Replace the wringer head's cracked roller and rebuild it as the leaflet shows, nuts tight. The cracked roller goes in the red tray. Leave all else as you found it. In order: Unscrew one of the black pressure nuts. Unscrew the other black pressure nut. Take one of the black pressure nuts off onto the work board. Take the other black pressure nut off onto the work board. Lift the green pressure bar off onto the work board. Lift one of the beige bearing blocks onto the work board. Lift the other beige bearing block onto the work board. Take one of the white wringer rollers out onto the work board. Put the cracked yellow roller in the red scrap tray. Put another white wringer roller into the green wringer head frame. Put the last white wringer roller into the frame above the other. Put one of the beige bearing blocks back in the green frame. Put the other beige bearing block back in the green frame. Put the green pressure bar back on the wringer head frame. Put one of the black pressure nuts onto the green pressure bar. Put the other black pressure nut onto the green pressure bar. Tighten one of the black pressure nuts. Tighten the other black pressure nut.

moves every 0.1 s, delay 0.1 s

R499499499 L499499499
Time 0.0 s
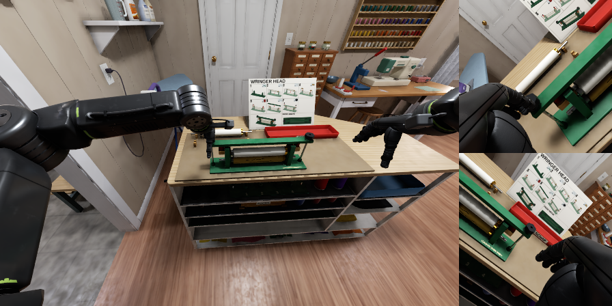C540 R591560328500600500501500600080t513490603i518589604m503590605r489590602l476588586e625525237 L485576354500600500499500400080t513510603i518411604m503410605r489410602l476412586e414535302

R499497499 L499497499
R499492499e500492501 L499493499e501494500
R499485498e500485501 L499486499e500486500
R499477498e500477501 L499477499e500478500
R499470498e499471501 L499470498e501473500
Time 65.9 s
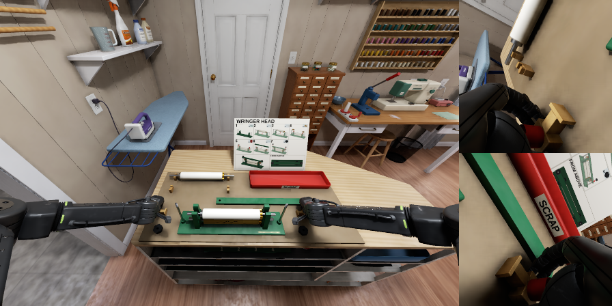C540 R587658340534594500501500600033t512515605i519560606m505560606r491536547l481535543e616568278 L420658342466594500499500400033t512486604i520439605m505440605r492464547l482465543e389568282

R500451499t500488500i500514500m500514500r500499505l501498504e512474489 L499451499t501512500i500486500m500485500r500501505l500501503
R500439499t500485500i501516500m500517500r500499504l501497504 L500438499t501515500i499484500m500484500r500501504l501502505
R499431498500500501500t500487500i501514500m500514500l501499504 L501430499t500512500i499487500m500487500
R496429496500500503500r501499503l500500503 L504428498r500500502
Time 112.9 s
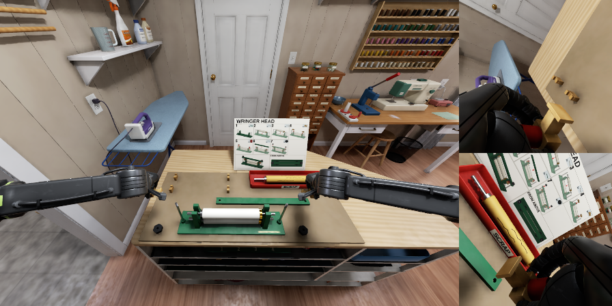C540 R578617337534594499503500600026t513519604i520558605m505558605r491535547l481535542e622551271 L429617339466594501499501400026t512482604i519443605m505444605r491465547l482465543e382552275

R434493484e459472552 L565493483e547466553
R434499483e447462556 L565499482e559459555
R438507483e438463554 L561507482e565463552
R445516484500499500500e435472549 L554516483e567473545
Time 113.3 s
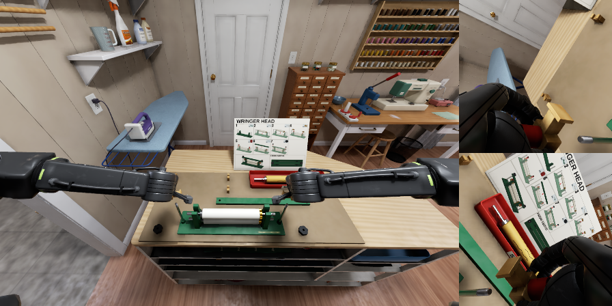C540 R557615332534594500502500600026t513519604i520558605m505558605r491535547l481535542e611544285 L450615333466594501499500400026t512482604i519443605m505444605r491465547l482465543e395542289

R461526488e443484538 L538526487e559485534
R478532493e459498526 L522532492e547494525
R491530497499500500500e476507516 L509530496e529502515
R497523498 L502523498e516506509
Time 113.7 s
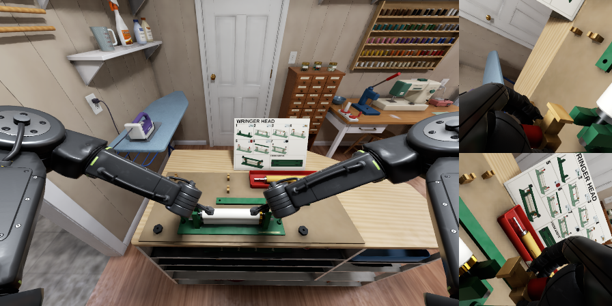C540 R545623329534594500501499600026t513519604i520558605m505558605r491535547l481535542e592536299 L462623330465594501499500400026t512482604i519443605m505444605r491465547l482465543e415536302

R499514498 L500513498
L500506499
hold
L500500499
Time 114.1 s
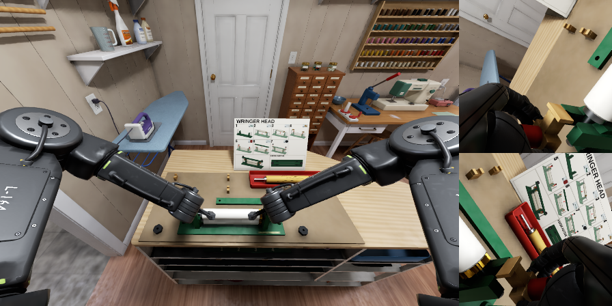C540 R544628329534594499501500600026t513519604i520558605m505558605r491535547l481535542e589540302 L462628330466594500499500400026t512482604i519443605m505444605r491465547l482465543e419537305

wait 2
R500501500 L500501500500504499500
R500502501 L500503501500506498500
R499504500 L499505501500506498500
R499505500 L499506501
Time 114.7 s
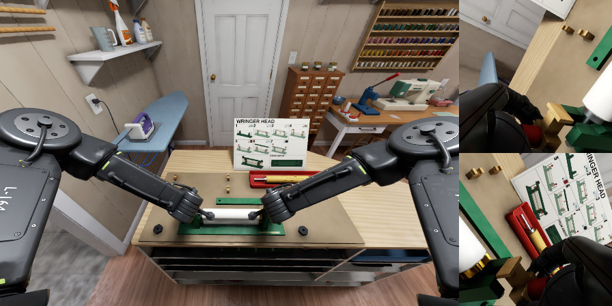C540 R544629329534594499501500600026t513519604i520558605m505558605r491535547l481535542e589540302 L462629330466594501496500400026t512482604i519443605m505444605r491465547l482465543e418538304

R499505499 L499507500
R500505499 L500507499
hold
hold
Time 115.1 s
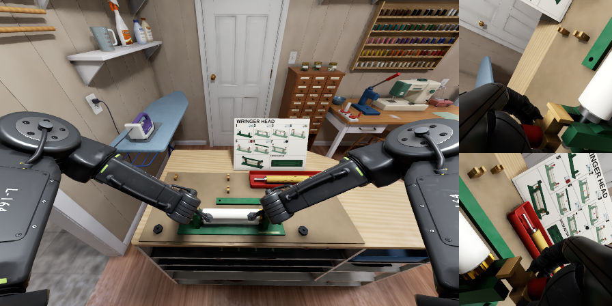C540 R544631329534594499501500600026t513519604i520558605m505558605r491535547l481535542e588541302 L462631330467595502493500400026t512482604i519443605m505444605r491465547l482465543e418539304

R500500499 L500500499
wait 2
R500501499500499501500 L500501499
R500503499 L500504499
R500507498 L500507499500501500500
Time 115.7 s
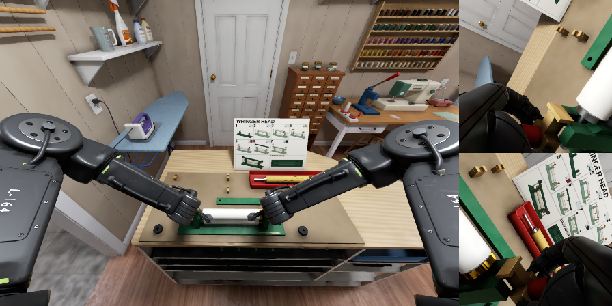C540 R544631329534594499501500600026t513519604i520558605m505558605r491535547l481535542e588542302 L462632330468595502493500400026t512482604i519443605m505444605r491465547l482465543e418540305

R500510498 L500510499
R500512498 L500512499
R499513499 L500513499
R499512499 L500512499
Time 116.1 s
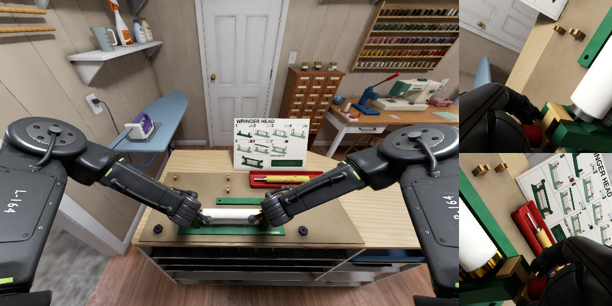C540 R544634329534594499500500600026t513519604i520558605m505558605r491535547l481535542e588544303 L462635331467595502493500400026t512482604i519443605m505444605r491465547l482465543e418542305

R500510499 L500510499
R500506499
hold
hold
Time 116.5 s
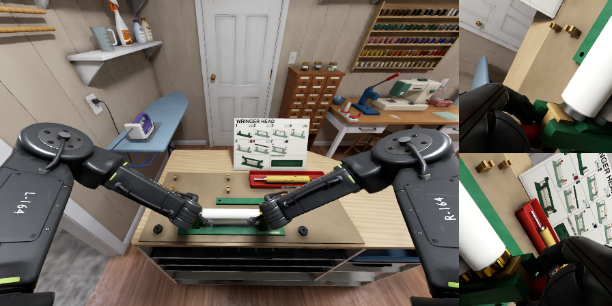C540 R544638329534594499501500600026t513519604i520558605m505558605r491535547l481535542e587547303 L462638331467595502492500400026t512482604i519443605m505444605r491465547l482465543e419545306

hold
Rt502520494i498489497m500490497r500501500 Lt501479494i500510497m499510496
R500499498t501507499i499496499m500497499r500501500 L500500499t500493499i500503499m500504499
Rt500499500i500501500m500501500r500499500 Lt500501500i500499500m500499500
R500496499t500499500i501501500m500501500r500499500 L500498499t500501500
R500486499t500499500i501502500m500502500e501488498 L500489499t500501500i500498500m500498500e500490499
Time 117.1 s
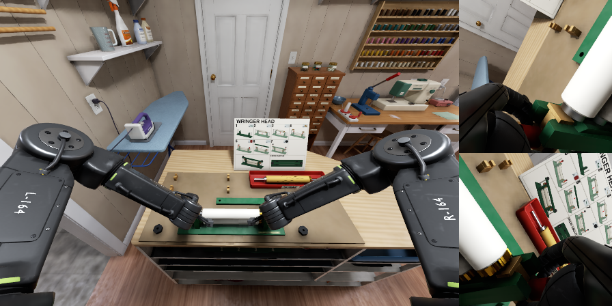C540 R544638329534594500500500600029t513518605i520559605m505559605r491536547l481535542e588547303 L462639331468595502493500400029t512484604i519442605m505443605r491465547l482465543e419545306

R500471499t500498500i500502500m500502500e504478495 L500478499t500501500i500498500m500498500e498481496
R501454500t500495500i500505500m500505500r500500501l500500501e510466489 L500462498t500504500i500494500m500493500r500500501l500501501e493471492
R506444501500500501500t500491500i500510500m500510500r500499503l500499503e518461482 L501451499t501508500i500489500m500489500r500502503l500500502e491465488
R520449509500500504500t500489500i500512500m500512500l501497504e534466471 L507448506500499497500t501510500i500487500m500486500r500501505l500501503e492465487
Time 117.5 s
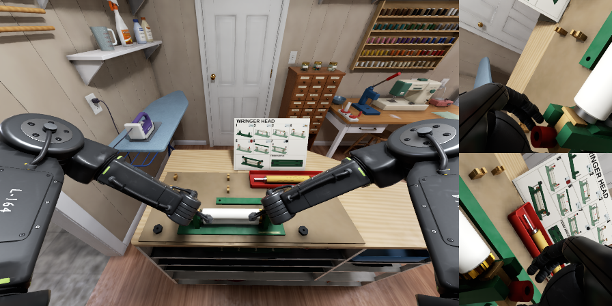C540 R545628329533594500500500600038t513513605i520564605m505564605r491535548l481535543e589541302 L462631330468595503492500400037t512487605i519437605m505437606r491465548l481465543e418540304

R537462518500500507500r500499506l500499503 L516453514500499495500r500501503l501503503
R552479526500500510500t500496500l500500502e561505452 L527468525499498491500l501502504
R560490530500501512500l501500501e565525446 L536482532499497488500t500501500r500500502
R564497532501501512500r500500502l501500501e558538446 L541493537499497486500l500500502
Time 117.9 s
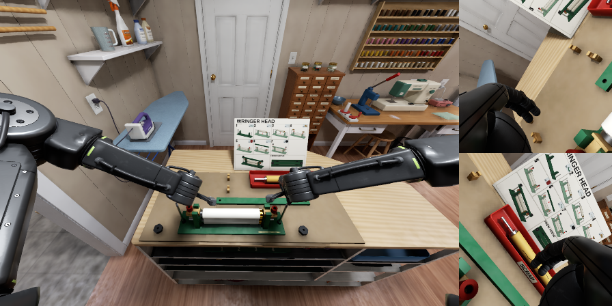C540 R556616336525597499500501600057t513504605i520574605m505574605r491533554l481533547e603533291 L468617336474597502494500400057t513496605i519426605m505426606r491466551l482467548e417530302

R565500532501501512500l500500501e547538449 L542499539500497485500r500500502
R565501531501501512500l500500501e534533456 L541506538500498485500r500500502l500500501
R563503530501500512500l500500501e523526466 L538515535500498485500
R558515528501500511500l500500501 L531530528500498488500r500500502
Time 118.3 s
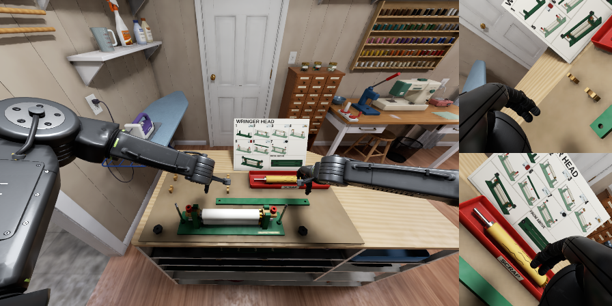C540 R573617345513599499501501600057t513504605i520574605m505574605r491533555l482533548e619545274 L480617347487599500497499400057t513496605i519426605m505425606r491466554l482467549e422533305

R550528525501500509500l500500501 L523542521501498491500
R536546517501501506500 L513552513501499494500
R520557510501501504500l501500501 L505557506e508550507
R508562503e489523519 L500555501e505549503
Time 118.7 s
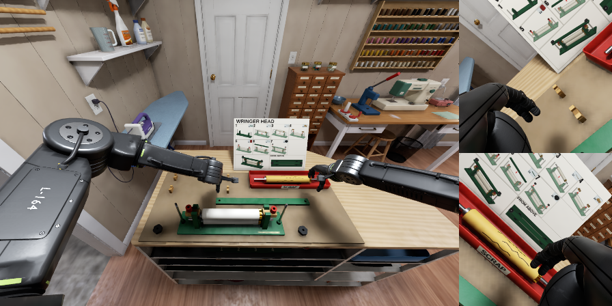C540 R590624354501600499501501600057t513504605i520574605m505574605r491533555l482533549e622551269 L490628356498600499499499400057t513496605i519426605m505425606r491466556l482467550e429545309

R501561500e487524520 L498551498e507544502
R498551498e488522518 L498541498
R497539498 L499531497
R496524498 L500518498
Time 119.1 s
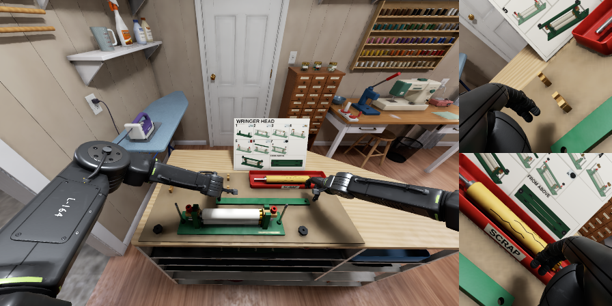C540 R593645355500600500502500600057t513504605i520574605m505574605r491533555l482533550e620558274 L490646356500600499499499400057t513496605i519426605m505425606r491466556l482467550e431558310

hold
hold
hold
L498500499
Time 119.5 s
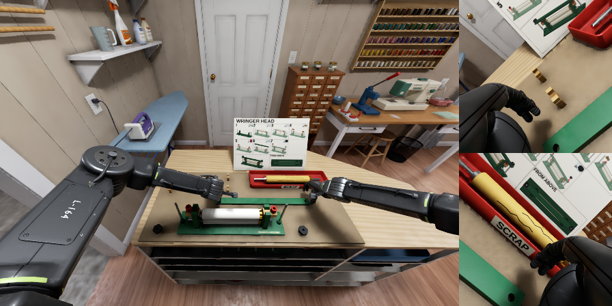C540 R593649355500600500501500600057t513504605i520574605m505574605r491533555l482533550e618561276 L490649356500600500499500400057t513496605i519426605m505425606r491466556l482467550e432561310

R499499499
hold
hold
L498500499
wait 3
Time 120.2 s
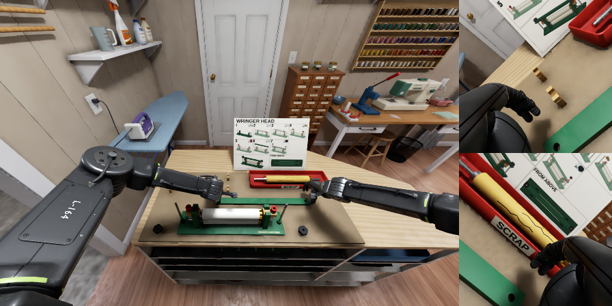C540 R593649355500600500501500600057t513504605i520574605m505574605r491533555l482533550e618561276 L490649356500600500499500400057t513496605i519426605m505425606r491466556l482467550e431562310

hold
R499506499t500505500i500495500m500495500 L498506498t500495500i501505500m500505500
R498513498 L498513497
R498518498i500495500m500495500 L498519497i500505500m500505500
R498520497t500504500i500495500m500495500 L498520497t500496500i500505500m500505500
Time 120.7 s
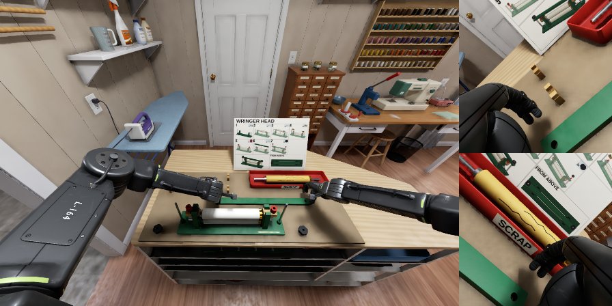C540 R592652355500600500501500600049t513508605i520570605m505570605r491533555l482533550e618562276 L490652356500600500499500400049t513492605i520430605m505430606r491466556l482467550e431563310

R498517498t500504500i500495500m500495500 L499518498t500496500i500505500m500505500
R498514498t500504500i500495500m500495500 L499514498t500496500i500505500m500505500
R499510498t500504500i500495500m500495500 L499511498t500496500i500505500m500506500e501515497
R500507498t500504500i500495500m500495500 L499507498t500496500i500505500m500506500e497512496
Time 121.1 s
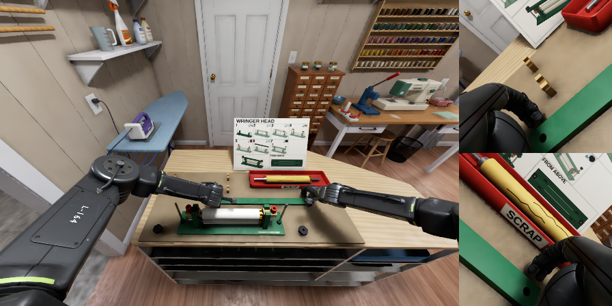C540 R592658354500600500501500600039t513512605i520564605m505564605r491533555l482533550e616566277 L489658355500600500499500400039t513488605i520436605m505436606r491466556l482467550e433568309

R499504499t500504500i500495500m500495500 L499505499t500496500i500505500m500506500
Rt500504500i500495500m500495500 Lt500496500i500501500m500501500
Rt500505500i500499500m500500499 Lt500495500i500499500
Rt500502500m500501500 L499500498t500495500
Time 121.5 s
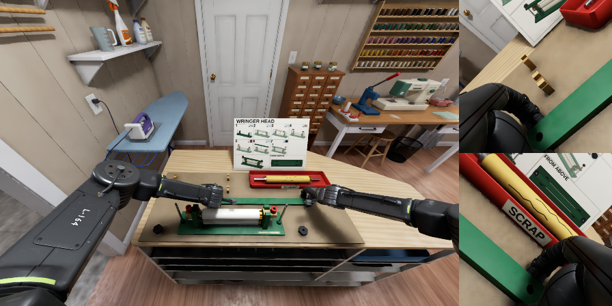C540 R592660354500600500502500600030t513516605i520559606m505559606r491533555l482533550e615568278 L490660355500600500499500400031t513483605i520440605m505440606r491466556l482467550e432571308

Rt500507499i499495499m500495499 Lt500496499i499504499m500503499
Rt501514497i499490498m500490498r500500498l500500498 Lt501489498i499508499m500508498r500500498l501500499
Rt501520494i498487497m500487496 Lt501482495i499511498m500512496l501500498
Rm500489496r500500497 Lt502480494i499510498m500512496r500500497
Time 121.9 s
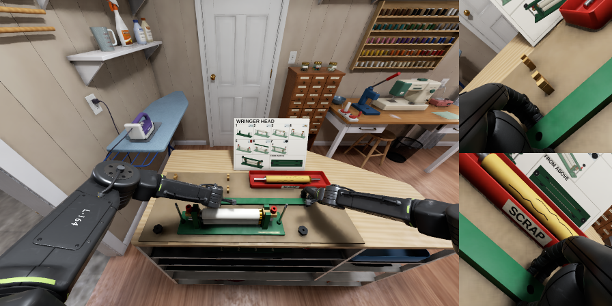C540 R592660354500600500502500600027t513518605i520558605m505558605r491533554l482533549e615568278 L490660355500600500499500400028t513481605i520441605m505441605r491466555l482467549e432571308

R499493498t502521494i499488497m499488496l501500498 L499494498t502479494i499511497m500512496l501500498
R499484498r500500498 L499485498r500500498l501500498
R499467499r500500498l501500498 L499468499r500500498
R499450499e511471490 L499451499r500500498l500500498
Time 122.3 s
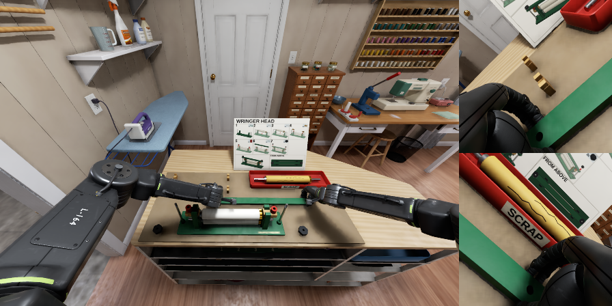C540 R592658354500600500501500600027t513518605i520557605m505557605r492533552l483533547e616567277 L489659355500600500499500400027t513481604i520441605m506442605r492466552l483467547e431570308

R497437498t502522494m500489496r500500498l500500498e512466487 L497437498e484459502
R495431495e512466484 L495431496r500500498l500500498e484455501
R490431492e509478489 L490431493e478454496
R482433487r500501498l500501499e510476482 L483433488e472456490
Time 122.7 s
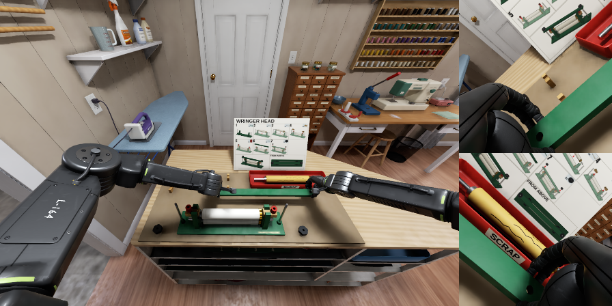C540 R592638354500600500502500600027t513518605i521557605m506557605r492533549l482533544e620557273 L489638355500600500499500400027t513481605i520442605m506442605r492467550l482467544e426559309

R473440481 L473439482r500499498l500499499e464461484
R463448474 L463448475e458467478
R454461468 L454461469e451473471
R447474464 L448475464
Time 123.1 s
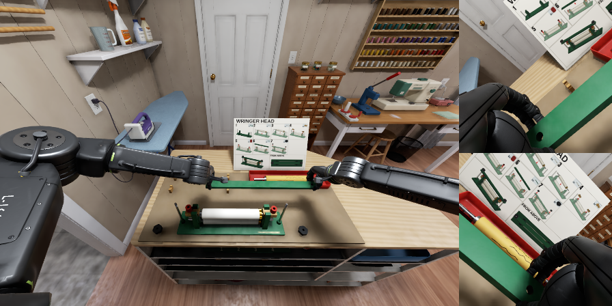C540 R583619348500600500502500600027t513518605i521557605m506557605r492534548l482534544e624550266 L480619349500600501499501400027t513481605i520442605m506442605r492466548l482466543e415546304

R443486462 L444486462
R442493461 L442493461
R446499463 L446499464
R454504468 L454505468
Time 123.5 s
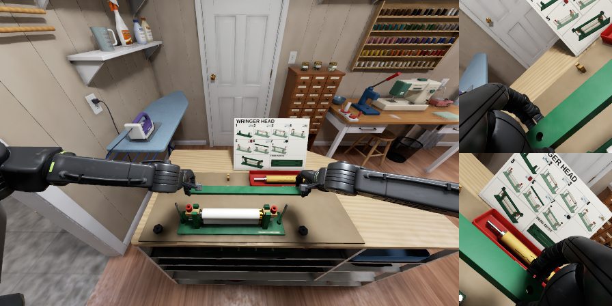C540 R565615336500600500502500600027t513518605i521557605m506557605r492534548l482534544e623549267 L463615337500600501499501400027t513481605i520442605m506442605r492466548l482466543e397542292

R466509477e488501521 L467510476e472516468
R480514486 L481514486
R491513493 L492513493
L498508497
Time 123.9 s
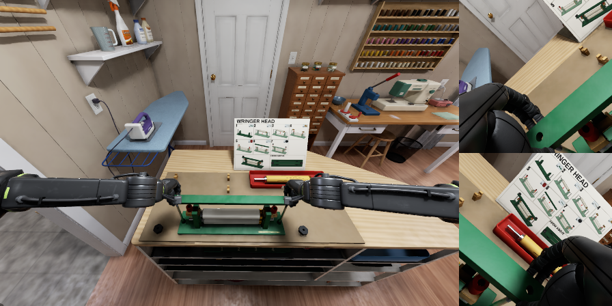C540 R555617330500600500502500600027t513518605i521557605m506557605r492534548l482534544e620550274 L453617331500600500499500400027t513481605i520442605m506442605r492466548l482466543e387546280

R500503498
hold
hold
hold
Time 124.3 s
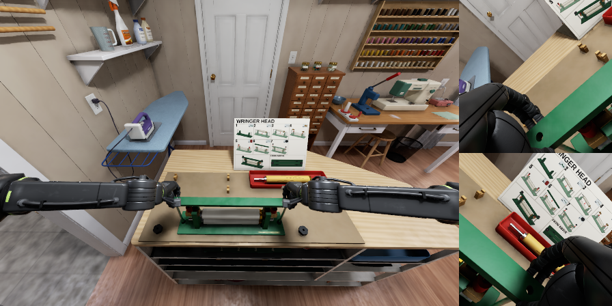C540 R555620329500600500501500600027t513518605i521557605m506557605r492534548l482534544e620551275 L452620330500600500499500400027t513481605i520442605m506442605r492466548l482466543e386548279

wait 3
L501499499
hold
hold
L501499499
R500501499 L501501499
R500504499 L501503499
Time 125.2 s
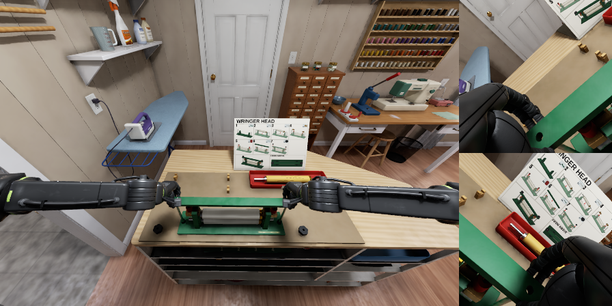C540 R555620329500600500501500600027t513518605i520557605m506557605r492534548l482534544e620551275 L452620330500600500499500400027t513481605i520442605m506442605r492466548l482466543e386548279

R500506500 L501505499
R499506500 L501506499
R499506500 L500506499
R499506499 L500506499
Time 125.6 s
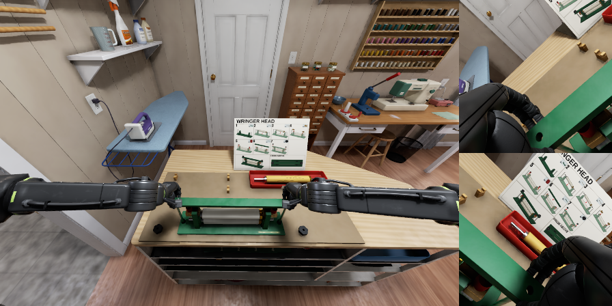C540 R555622329500600499501501600027t513518605i520557605m505557605r492534548l482534544e619552275 L452622330500600500499500400027t513481605i520442605m506442605r492466548l482466543e386549280

R500506499 L500506499
R500506499 L501506499
R500506499 L501506499
R499506499 L500506499
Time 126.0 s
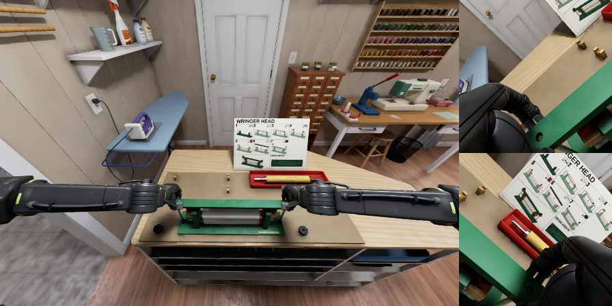C540 R555624329500600499502501600027t513518605i520557605m505557605r492534548l482534544e619553276 L452624330500600500499500400027t513481605i520442605m506442605r492466548l482466543e387550281

R499506499 L500506499
R499506499 L500506499
R499506499 L500506499
R499506499 L500506499
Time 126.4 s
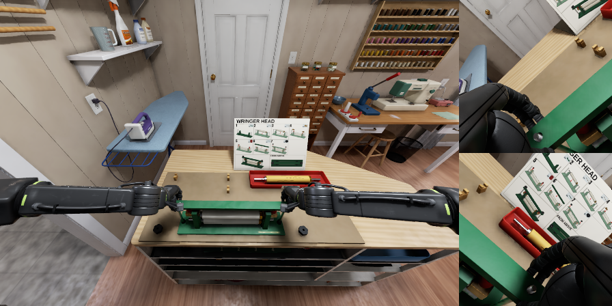C540 R555626329500600499502501600027t513518605i520557605m505557605r492534548l482534544e619554276 L452626331500600500499500400027t513481605i520442605m506442605r492466548l482466543e387551281

R499505499 L500507498
R500498500 L500499499i499509498r500499499l500499500
hold
hold
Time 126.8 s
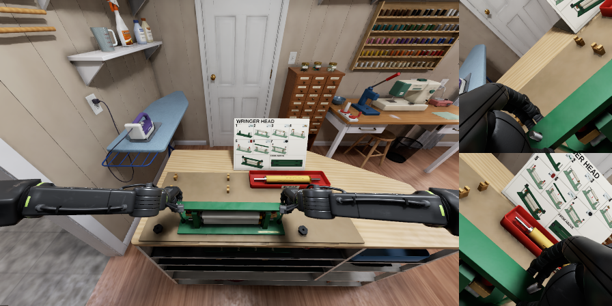C540 R555628330500600499501501600027t513518605i520557605m505557606r492534548l482534544e618555277 L452628331500600500499500400027t513481605i520442605m506442605r492465548l482466543e387552282

hold
Lt503478493r499499500
hold
R499499499
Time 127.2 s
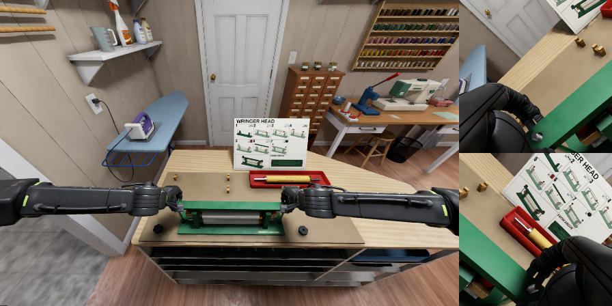C540 R555627330500600500501500600027t513518605i520557605m505557606r492534548l482534544e619554276 L452627331500600500499500400027t513481605i520442605m506442605r491464547l482465543e387552281

R499500499 L500501498
R499502498 L500503498
R499503498 L500505498
hold
R500500499 L501501499
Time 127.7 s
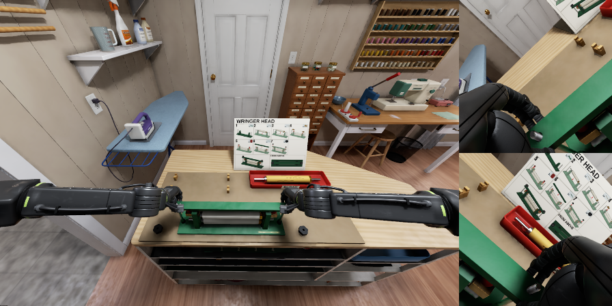C540 R555628329500600499501501600027t513518605i520557605m505557606r492534548l482534544e618555277 L452628330500600500499500400026t513481604i520442605m506442605r491464547l482465543e387552281

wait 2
Rt503521494i498489497m499490496r500501500l500501499 Lt502479494i499508498m499510497
Rt501510498i499495499m500495499 Lt501490498i500504499m499505499
Rt500499500i501500500m501500500r500499500l500499500 Lt500501500i500499500m501500500
Ri500501500m500501500r500499500l500499501 Lm501499500
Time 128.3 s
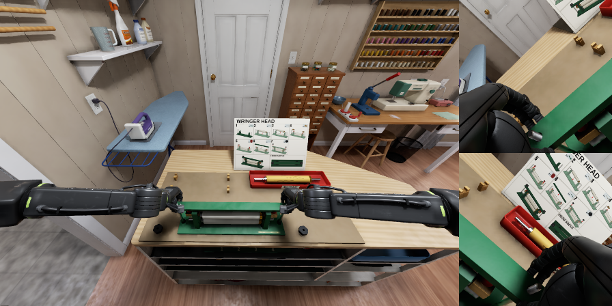C540 R555628330500600500501500600027t513518605i520557606m505557606r492535548l482535543e619555277 L452628331500600500499500400027t513481604i520442605m505442606r491464547l482465543e387553282

R500498499t500499500i500502500m500502500 L500497499t500501500i500498500m500498500
R500491499t500499500i500502500m500502500 L500486499t501501500i500498500m500498500
R501482498t500497500i500503500m500503500 L498475498500501500500t501503500i500497500m500497500
R507473496499498500500t500493500i500509500m500509500r500500502l501499502 L489470495498506500500t500508500i500492500m500492500r500501503l500501503
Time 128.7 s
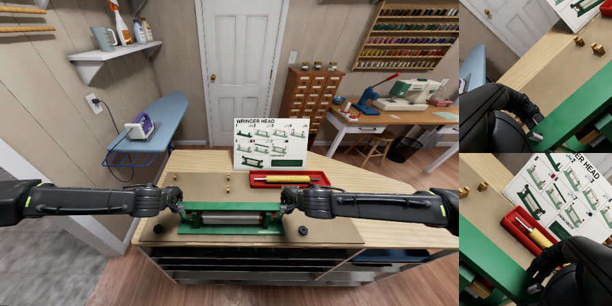C540 R555628330500600500501500600032t513516605i520560606m506560606r492534548l482534544e619555277 L452627331500600500499500400032t513484605i520439605m506439606r491464547l482465543e387552281

R516468492496496500500t500488500i500513500m500513500r500501504l501498502 L479472492496511500500t500511500i500487500m500487500
R528475488493494500500t500491500i500511500r500500504l500499504 L471481489494516501500t499509500i500490500r501502504l501502503e477497459
R538486484490493499500m500506499l500500503e519493458 L467489488493519501500r500501504l501501504
R543501482489492499500r500500502l500500502e518499457 L466497487492520501500r500501504
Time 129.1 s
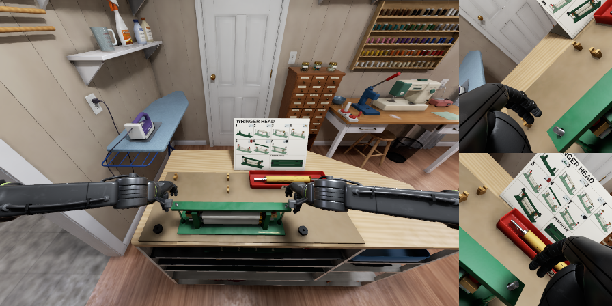C540 R559619328500600496498504600054t513505605i520572606m506572606r492534551l482532546e623551269 L447619329500600496489496401054t513494605i520428605m506428606r491466551l482467546e381549272

R543513483489492499500t500500499r500500502l500500501e514503463 L466502488492521502500r500499503
R535527486491493499500t500501500l500500502e508507476 L465510488492521503500r500500502l500500501e488509471
R526538490493495499500r500500502e502509489 L466520488493520503500l500500501
R515546493e499513502 L472536490494516503500e494510485
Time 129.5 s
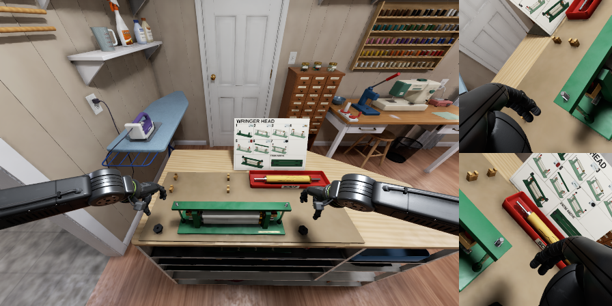C540 R572622322502599485489516598057t513504604i520574606m506574605r492534554l482532549e628552257 L436619325496599488467487407057t512496605i520426605m506426606r492466555l482467549e376550260

R507549496e499510504 L481549493496511502500e501513502
R502546498 L490556496498506501500
R500540499 L496556497
R500532499 L499547498
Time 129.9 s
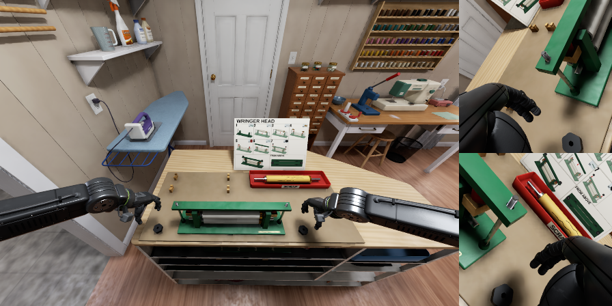C540 R576637321502598481487519597057t513505605i520574606m506574605r492534555l482533550e627556259 L428633322491598483453481414057t512496605i520426605m506426606r492466555l482467550e375555259

R500524498 L501535498
R499514498 L501520498
hold
hold
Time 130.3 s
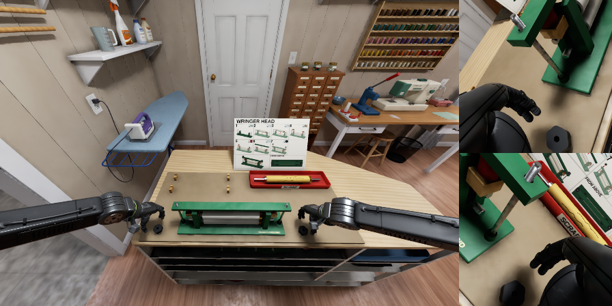C540 R576646320503598481487519597057t513505605i520574606m506574605r492534555l482533550e626559262 L428646322491598483453481414057t512496605i520426605m506426606r492466555l482467550e377558263

R500500499 L500500499
hold
hold
R501507499t500504500i499497500m500495501 L501507499500501500500t500496500i500505500m500505500
R501515499m500495501 L501515499500503500500
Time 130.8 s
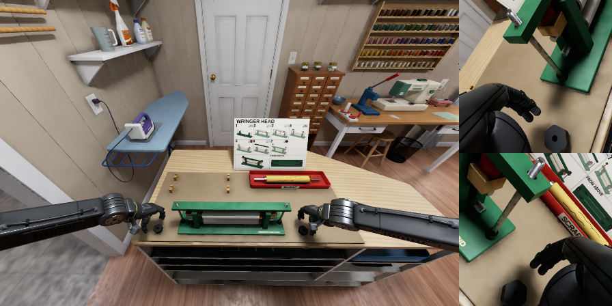C540 R576647321503598481487519597057t513505605i520574606m506574605r492534555l482533550e626559263 L428647322491598483453481414057t512496605i520426605m506426606r492466555l482467550e377559263

R501521499500501500500i500497500m500495500 L501521499t500496500i500505500m500505500
R501522499t500504500i500497500m500494500 L501523500500503500500t500496500i500505500m500505500
R500520499i500497500m500494500 L501520500t500496500i500505500m500506500
R500516498t500504500i500497500m500494500 L501516499t500496500i500505500m500506500
